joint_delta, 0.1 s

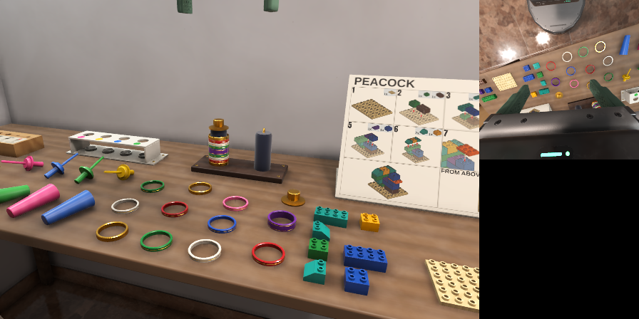R joints -9 7 75 0 99 9, 431 -9 385, 0 0 -100, 0 100 0, 110. Torso joints 371. Base. Camera 61 -230 344, 83 44 -35, 48 -88 2

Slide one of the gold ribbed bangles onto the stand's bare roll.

B531510559
